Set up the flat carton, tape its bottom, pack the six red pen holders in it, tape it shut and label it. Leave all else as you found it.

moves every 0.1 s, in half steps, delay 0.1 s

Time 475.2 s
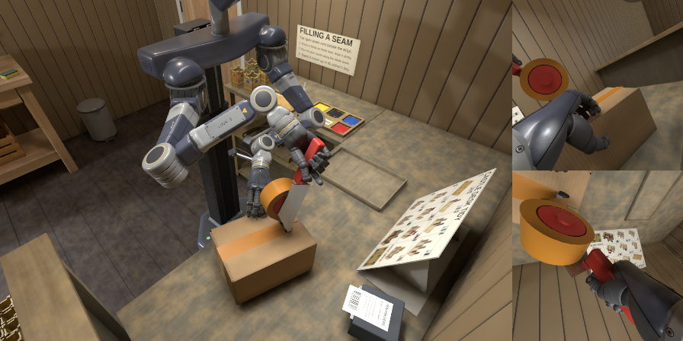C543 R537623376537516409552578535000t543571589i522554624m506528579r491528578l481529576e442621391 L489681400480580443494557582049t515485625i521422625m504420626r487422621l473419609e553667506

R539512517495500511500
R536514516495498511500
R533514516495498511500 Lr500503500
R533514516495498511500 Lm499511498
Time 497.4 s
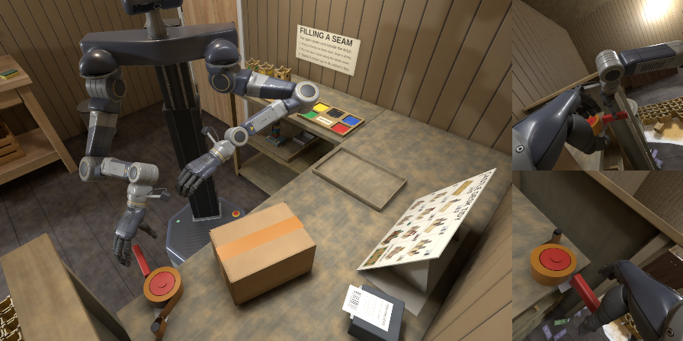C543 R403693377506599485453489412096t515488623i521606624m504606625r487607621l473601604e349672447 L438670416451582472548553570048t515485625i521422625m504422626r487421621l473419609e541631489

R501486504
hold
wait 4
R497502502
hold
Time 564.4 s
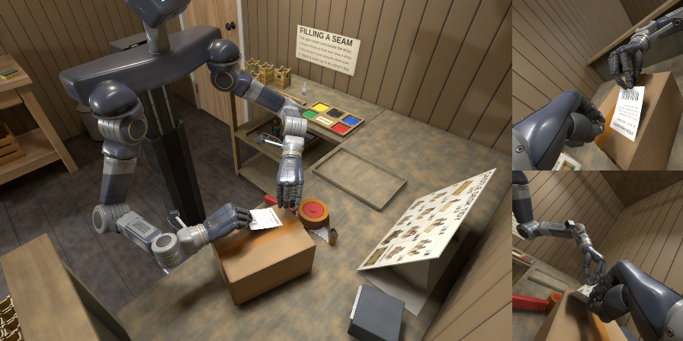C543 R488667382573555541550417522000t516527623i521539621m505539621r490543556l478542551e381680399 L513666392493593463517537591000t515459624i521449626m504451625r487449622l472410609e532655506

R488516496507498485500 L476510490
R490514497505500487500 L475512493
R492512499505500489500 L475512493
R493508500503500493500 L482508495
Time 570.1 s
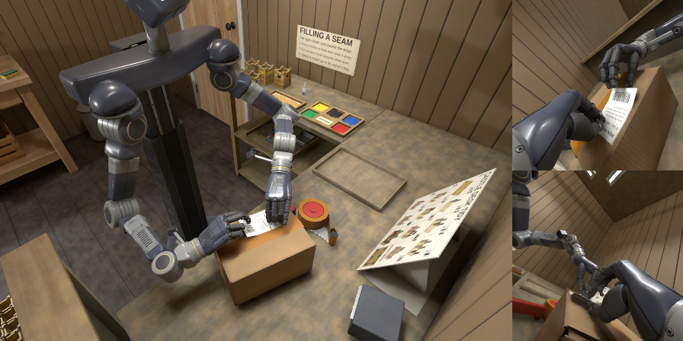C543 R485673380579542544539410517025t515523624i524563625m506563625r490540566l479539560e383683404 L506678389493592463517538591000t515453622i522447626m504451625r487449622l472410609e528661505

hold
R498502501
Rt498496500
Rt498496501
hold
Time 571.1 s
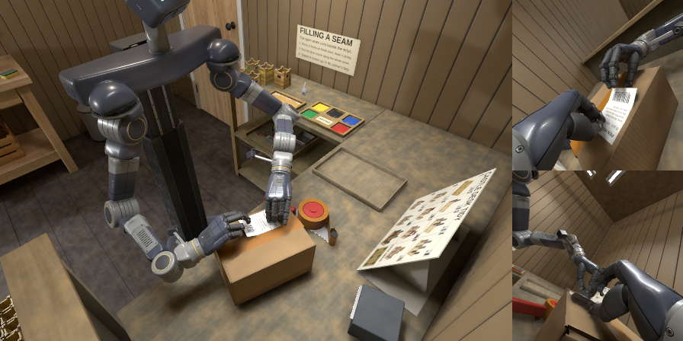C543 R485673380579542544539409517025t515523625i524563625m506563625r490540566l479539560e383683405 L506678389493592463517538591000t515453622i522447626m504451625r487449622l472410609e528661505

R488498496t499494500
R484496494
R481496494
R480494492e489494495
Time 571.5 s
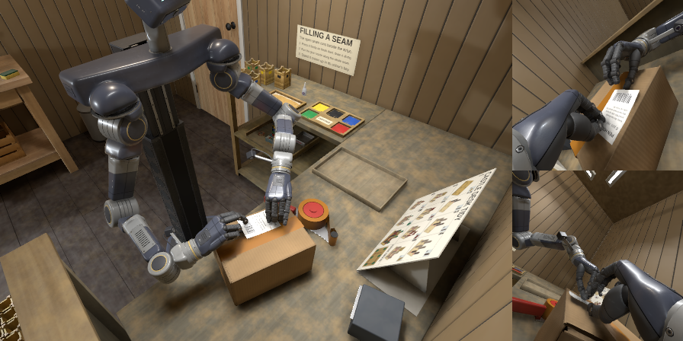C543 R482672379579542544539409517028t514520624i524563625m506563625r490540566l479539560e383683405 L506678389493592463517538591000t515453622i522447626m504451625r487449622l472410609e528661505

R476488490498500501500t501497500
R475484488498500504500t501500500
R473480490497500507500t501505500
R473476490497500507500t501508500
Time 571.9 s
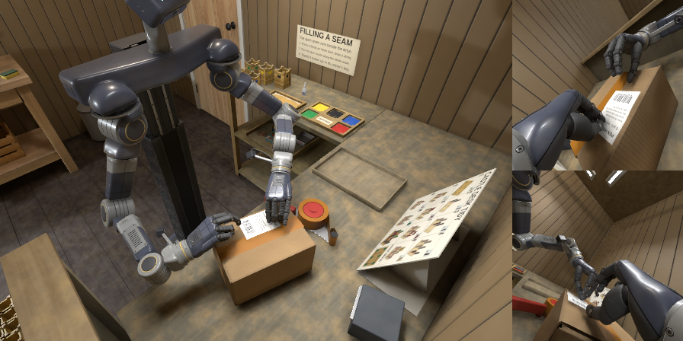C543 R476669377578545543541411518029t514519624i524563625m506563625r490540566l479539560e379681404 L506678389493592463517538591000t515453622i522447626m504451625r487449622l472410609e528661505

R479480490497500507500t501509500
R484486494t500509500
R490492497498498501500
hold
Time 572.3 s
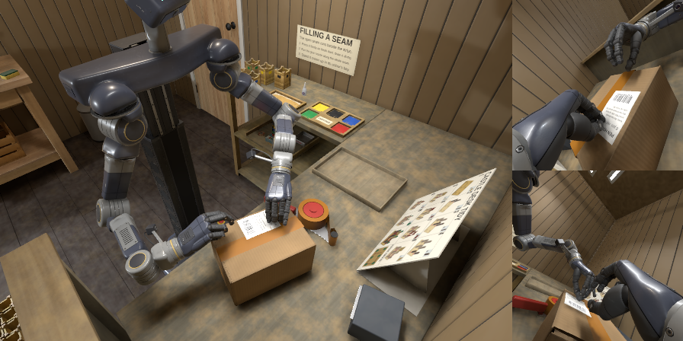C543 R473666375577548543544412520020t515528625i524563625m506563625r490540566l479539560e377680403 L506678389493592463517538591000t515453622i522447626m504451625r487449622l472410609e528661505

hold
hold
hold
R496496501 L497502500
R490492497500500503500 L497494500
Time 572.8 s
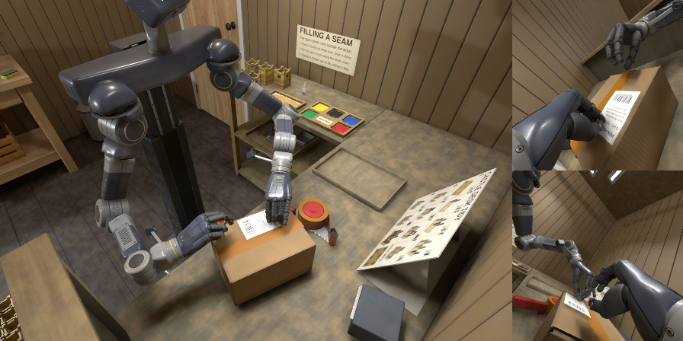C543 R472666375576548543544413520017t515530625i524563625m506563625r490540566l479539560e377680402 L506677389493593463517538591000t515454622i522448626m504450625r487449622l472410609e528661505

R484486494 L494484499t502489496
R480480492498500504500 L489474498
R475478493e481488487 L477478494
R474478491498500504500 L467486491
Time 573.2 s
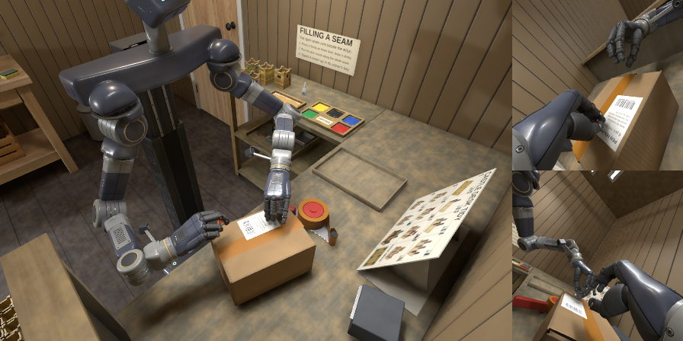C543 R468662373575551542546414521017t515530625i524563625m506563625r490540566l479539560e374678400 L503674388493593463517537591000t515454622i522448626m504450625r487449622l472410609e529660502

R478482493 L464496491
R484484494498500501500 L470506492
R490490497 L479514495
L490518500t502492497i498509497
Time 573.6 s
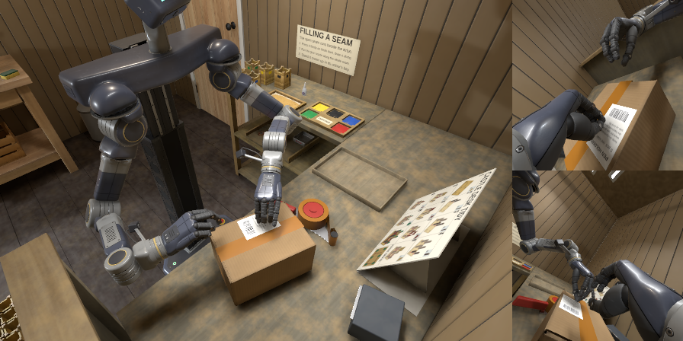C543 R465659371574552542548415522017t515530625i524563625m506563625r490540566l479539560e372676399 L497675385493593463517537591000t515454622i522448626m504450625r487449622l472410609e527661499

R500498503 L497520502t501501500i499504499m499500500
L500518503t500502500i500503499
L500512503
L500512503t501496498i500506498m500502499
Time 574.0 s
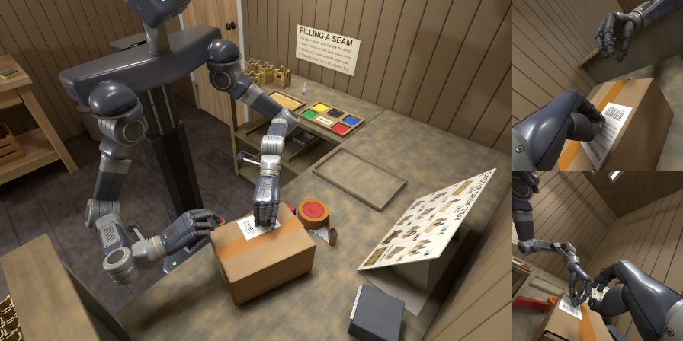C543 R465659371574552542548415522017t515530625i524563625m506563625r490540566l479539560e372676399 L497677385493592463517538591000t514455622i522448626m503450625r487449622l472410609e526663500

Lt502491496i499509496m501504498
L501512502t502490495
hold
Lt502490496
Lt502489496
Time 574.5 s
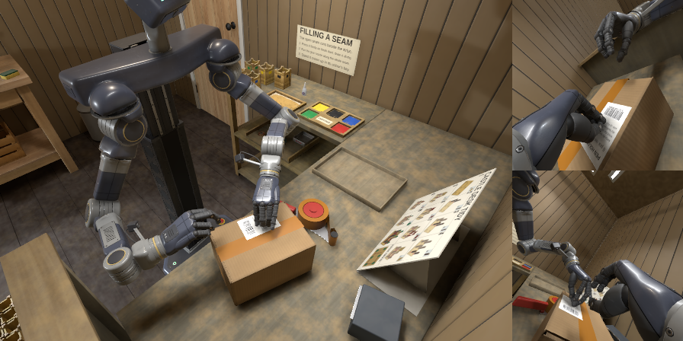C543 R465659371574552542548415522017t515530625i524563625m506563625r490540566l479539560e372676398 L497677385493592462517538591000t514454622i523451625m504450625r487449622l472410609e526663500

hold
Li498508496
Lt503489496
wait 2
L498504501
L498496501
L494486499e509488491
L489476498t503488496e510486486
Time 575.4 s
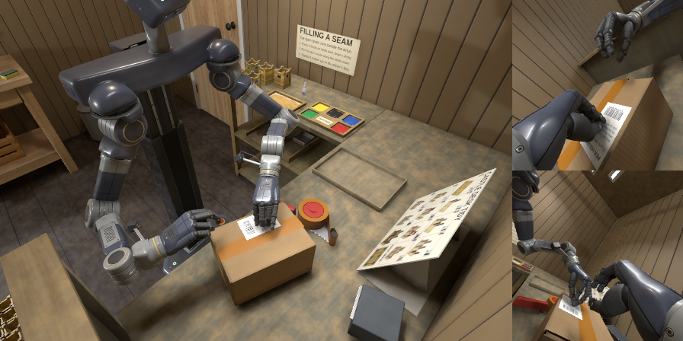C543 R465659371574552542548415522017t515530625i524563625m506563625r490540566l479539560e372676398 L497677385493593463517537591000t514455622i522451625m504450625r487449622l472410609e527662499

L478476493e504490478
L469484490e499496474
L468496489t503490496i498506497
L470506489t503492497i498505498
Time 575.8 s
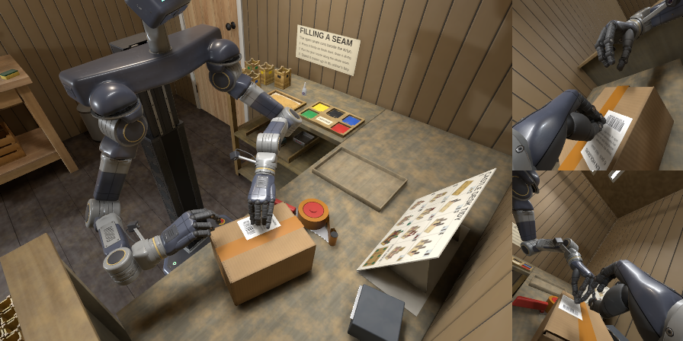C543 R465659371574552542548415522017t515530625i524563625m506563625r490540566l479539560e372677399 L492673383493593463517537591000t513455623i522451625m504450625r487449622l472410609e527661494

L481514494t503494498i498504498m500502499
L490518500t502501500i500500499m500500499
L495518503t501501500m499500500
L498518504i501500500
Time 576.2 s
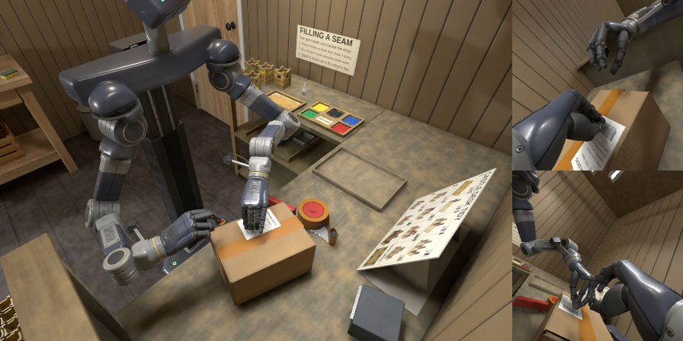C543 R465659371574552542548415522017t515530625i524563625m506563625r490540566l479539560e372676399 L488676381493593463517537591000t513457623i521451625m504450625r487449622l472410609e525663493

L501514502
L500514500t501499499i500501499m501501499
Lt502493497i500505498m501503499
Lt502490495i499507497m501504498
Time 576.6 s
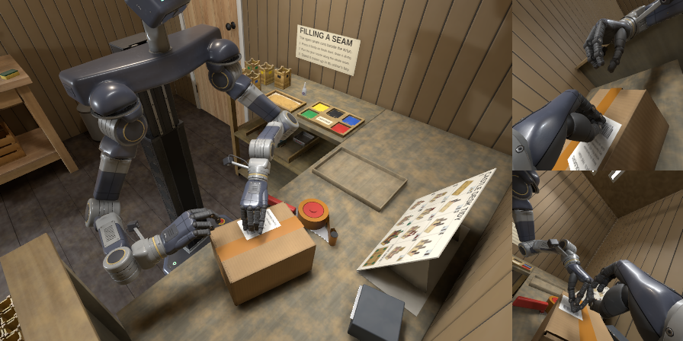C543 R465659371574552542548415522017t515530625i524563625m506563625r490540566l479539560e372676398 L488677382493592463517538591000t513455622i522450625m503449625r487449622l472410609e524664493

Li499506497
hold
Lt503490496
Lt503489496i498505497
hold
Li498506497
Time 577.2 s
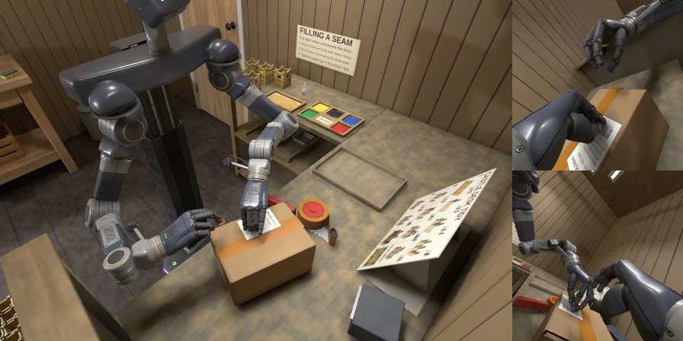C543 R465659371574552542548415522017t515530625i524563625m506563625r490540566l479539560e372676398 L488678381493592462517538591000t513454621i522452625m503450625r487449622l472410609e524664493

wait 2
R498498501500500503500t500491500i500509500m500509500 L501502502t503494499i499501499m500499500r499495501l501499500
R497494500t500483500i500517500m500517500 L501492502t502519506i501479505m499478505r498479504l501496499
R497490500t500476500i500524500m500523500 L501476502t500545504i500453502m500456503r497459503l500491496
R497486502498500501500t500473500i500526500m500526500 L502462503t502550502i501447499m499453500r499454499l499487494
R495486503498500504500t501476499i500526499m500527500 L505460507t501551495i499461496m502469498r501471498l500490495
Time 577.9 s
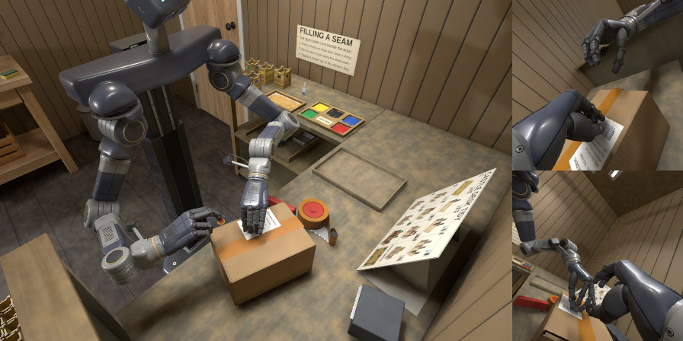C543 R464658370573553542549416522056t515512625i524583626m506582625r490540566l479539560e371676397 L488674381493593463517537591040t514477627i522425629m503420630r485421626l472404607e526661492

R494486502t501483499i500518499m500520500 L510460508t503535492i499479495m501484497r501487498l501494497e517476496
R494484502500500503500t500489498 L517464510t501513497m501491498r502491498e518476502
R496484501500500503500i500503500 L524468513t500499500e517480507
R496484501497500502500 L525472514
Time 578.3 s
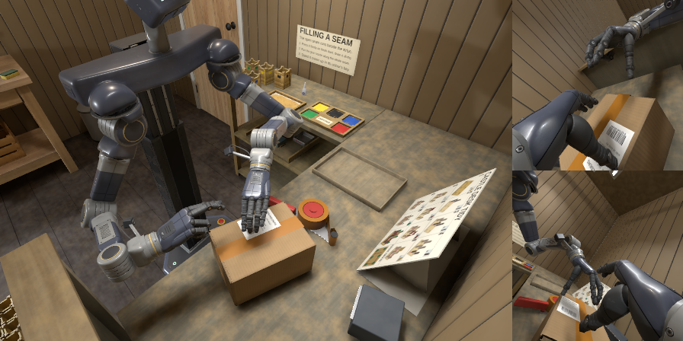C543 R463655370572556541551417523096t515490624i524605624m506606625r490540566l479539560e370674396 L491666383493593463517537591096t515518621i521398626m504395626r487397623l472396602e529657492

R496484501497500502500 L526472513
R496486501498500504500 L526474513t500499501
R494486502 L525472514
R494486502500500503500 L525472514
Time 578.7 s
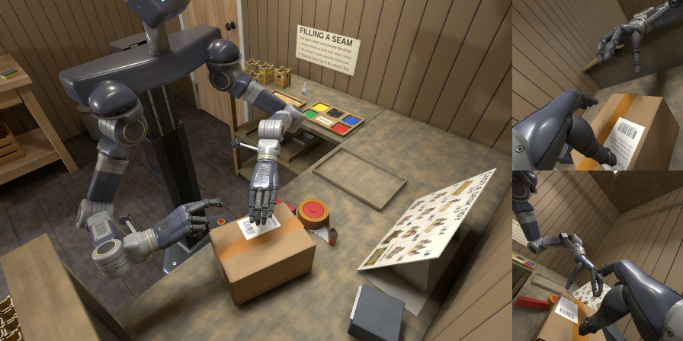C543 R462652369571558540553419524096t515488623i524604625m506606625r490540566l479539560e369672394 L497660385493593463517537591096t515513623i521398626m504394625r488393622l472396602e532654495

R496484501500500503500 L526474513
R496484501498500504500 L526474513
R496486501e489486488 L526474513
R496486501498500501500 L526472513
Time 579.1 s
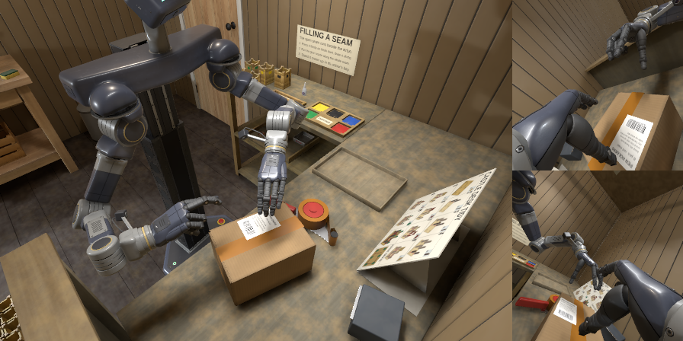C543 R461649369569560540555420525096t515488623i524604625m506606625r490540566l479539560e368671392 L502655387493593463517537591096t515512623i521398625m504394625r488393622l472396602e534652496

R496484501500500503500 L526474513
R496484501498500504500 L525474514
R496486501 L525472514
R494486502500500503500 L526474513
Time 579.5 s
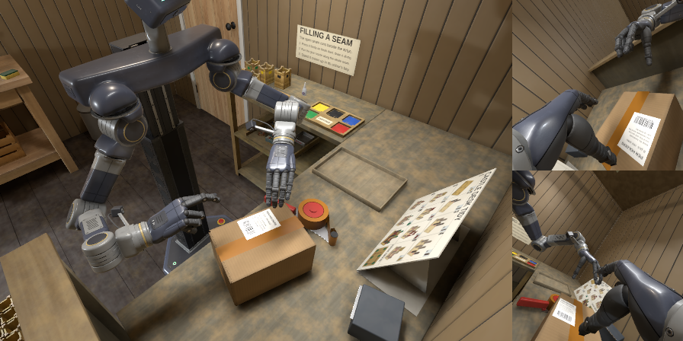C543 R460646369568562539557422526096t515488623i524604625m506606625r490540566l479539560e366668389 L508649390493593463517537591096t515512623i521398625m504394625r488393622l472396602e536648499

R494484502498500504500 L526474513e511480509
R496484501 L526474513
R496484501500500503500 L526472513
R496486501500500503500 L525474514
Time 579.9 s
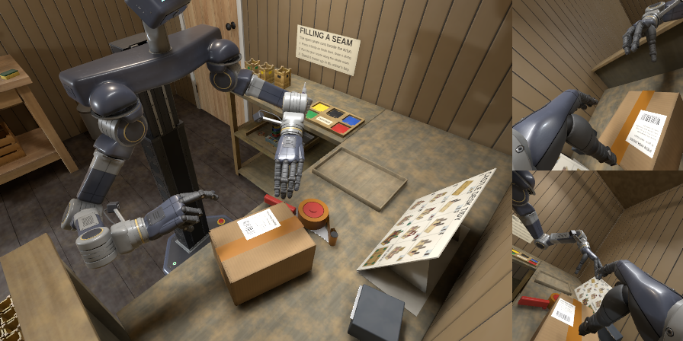C543 R459642368567564539558423526096t515488623i524604625m506606625r490540566l479539560e365665387 L514643393493593463517537591096t515512623i521398625m504394625r488393622l472396602e538644501

R496486501498500504500 L524474513
R495486503 L524474513
R497486502498500501500 L521478512
R496490501498500501500 L517482510
